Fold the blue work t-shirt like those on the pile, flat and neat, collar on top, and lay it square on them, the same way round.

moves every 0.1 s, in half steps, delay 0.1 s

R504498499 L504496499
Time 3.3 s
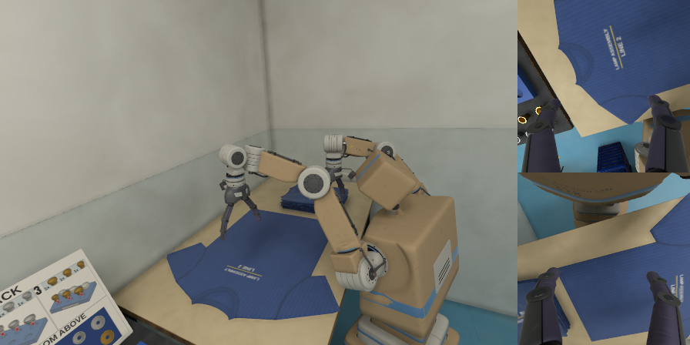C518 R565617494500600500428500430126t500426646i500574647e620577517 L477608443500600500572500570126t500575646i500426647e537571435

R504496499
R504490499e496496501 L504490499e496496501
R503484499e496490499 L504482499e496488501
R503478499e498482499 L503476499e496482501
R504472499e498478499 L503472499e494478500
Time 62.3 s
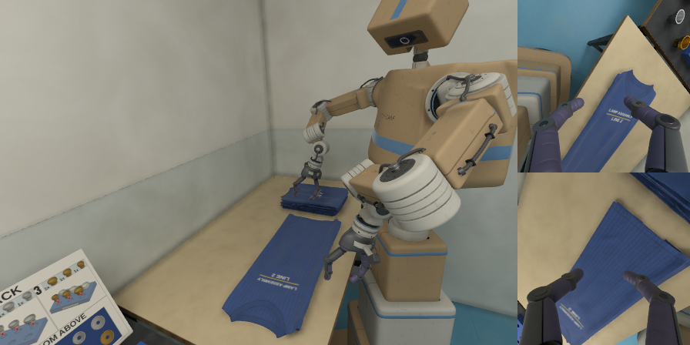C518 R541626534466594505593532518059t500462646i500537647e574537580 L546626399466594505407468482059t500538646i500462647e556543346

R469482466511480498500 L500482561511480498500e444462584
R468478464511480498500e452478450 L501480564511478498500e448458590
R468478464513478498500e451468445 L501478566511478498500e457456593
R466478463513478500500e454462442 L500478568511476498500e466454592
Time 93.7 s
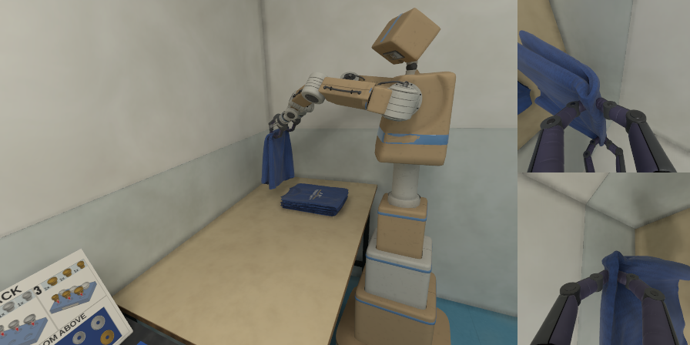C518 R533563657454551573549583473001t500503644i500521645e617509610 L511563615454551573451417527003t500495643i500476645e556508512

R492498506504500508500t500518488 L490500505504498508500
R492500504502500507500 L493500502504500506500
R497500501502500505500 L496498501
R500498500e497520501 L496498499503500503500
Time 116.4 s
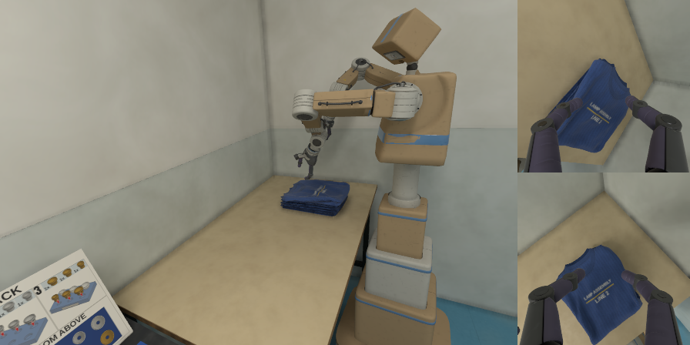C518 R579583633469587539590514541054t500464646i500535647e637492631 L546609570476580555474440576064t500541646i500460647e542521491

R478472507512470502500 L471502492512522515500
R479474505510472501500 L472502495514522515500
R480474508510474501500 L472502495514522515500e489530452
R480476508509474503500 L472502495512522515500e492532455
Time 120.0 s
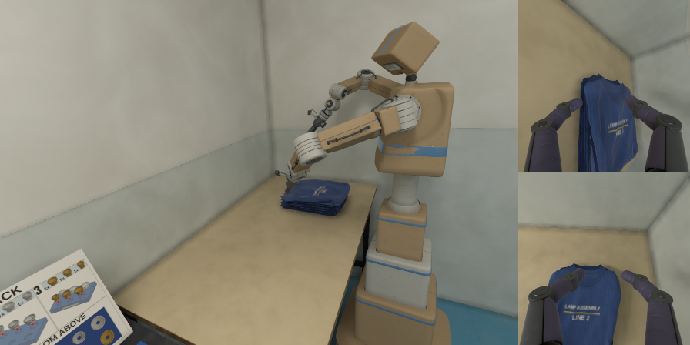C518 R564580639443577530547500588054t500464646i500535647e648508642 L527625569488555582530423556064t500541646i500460647e539555463

R503540499e496558505 L503540499e503554499
R503540499e496558505 L503540499e503554499
R503536499e496554505 L503536499e503552499
R504538499e496554505 L503536499e503550499
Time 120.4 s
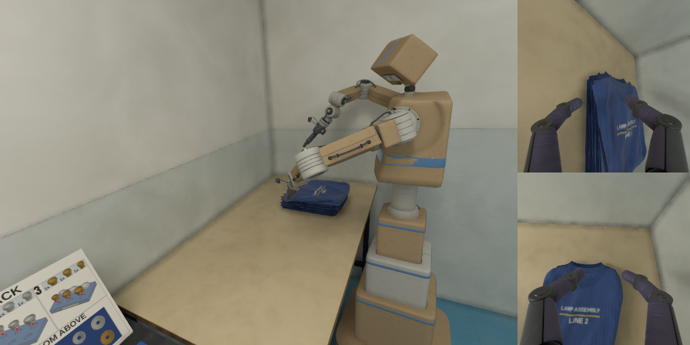C518 R564590639443577530547500588054t500464646i500535647e648520643 L527634569488555582530423556064t500541646i500460647e540567462

R503536499e495554502 L503536499e503550499
R503536499e494556504 L503536499e503552499
R503534499e494558504 L503534499e503552499
R503524499e497552503 L503524499e501546496
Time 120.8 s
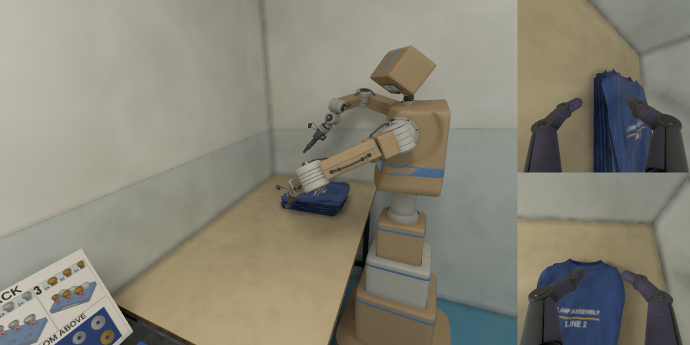C518 R564600639443577530547500588054t500464646i500535647e648535645 L528644568488555582530423556064t500541646i500460647e541581460

R503510499e495536502 L503510499e501530496
Re496518501 Le502514501
L500496500
hold
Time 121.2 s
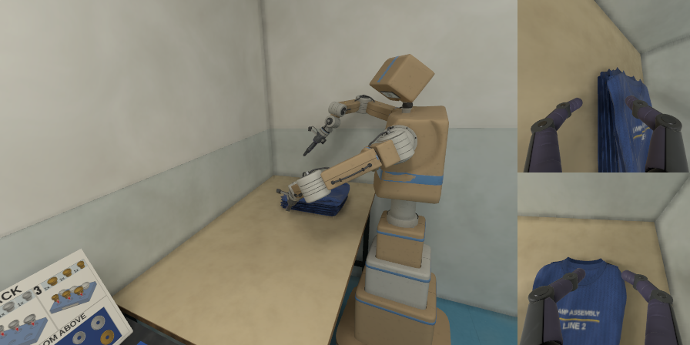C518 R564602639443577530547500588054t500464646i500535647e648539645 L528646569488555582530423556064t500541646i500460647e541584459

hold
L503502503
L502506507
L502510511
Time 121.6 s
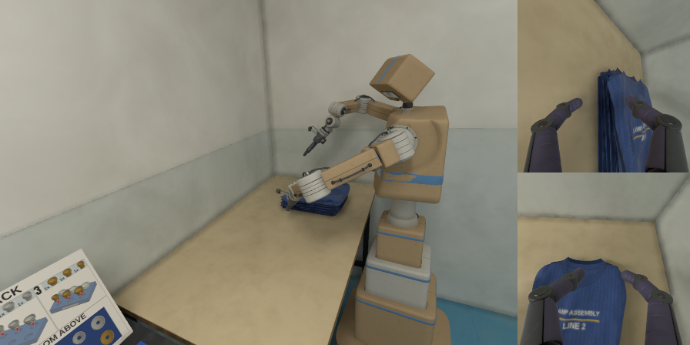C518 R564603639443577530547500588054t500464646i500535647e648539645 L527647569488555582530423556064t500541646i500460647e541585459

L502512518
L503514522
L502516526
L503514528
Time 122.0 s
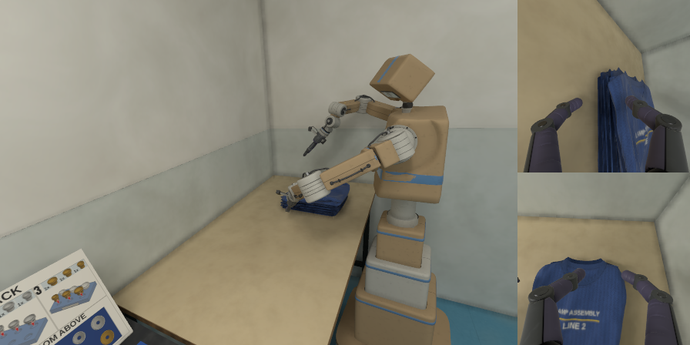C518 R564603639443577530547500588054t500464646i500535647e648540645 L527650573488555583530423556064t500541646i500460647e542587464

L507510528
L509506529
L507502530
L509502530
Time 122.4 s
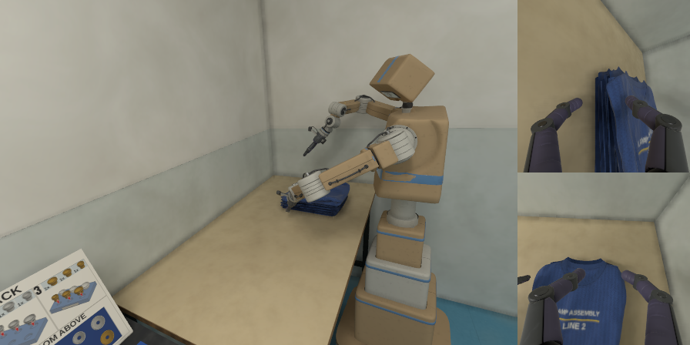C518 R564603639443577530547500588054t500464646i500535647e648539645 L528653580488555582530423556064t500541646i500460647e543590472

L511500529
L512498527
L509498522
L507498517
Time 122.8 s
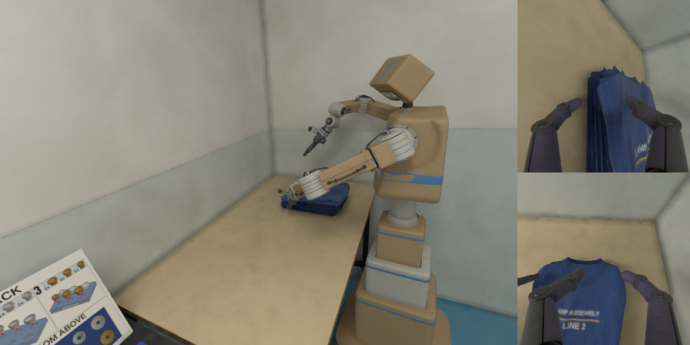C518 R564603639443577530547500588054t500464646i500535647e648539645 L530654587488555582530423556064t500541646i500460647e545591478

L506498513
hold
hold
hold
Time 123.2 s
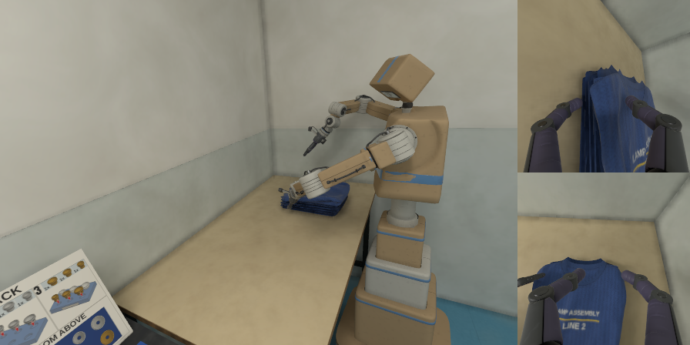C518 R564603639443577530547500588054t500464646i500535647e648539645 L531654589488555582530423556064t500541646i500460647e545591480

hold
hold
L501496498
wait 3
Lt500495500i500505500
hold
Lt500495500i500505500
Lt500495500i500505500
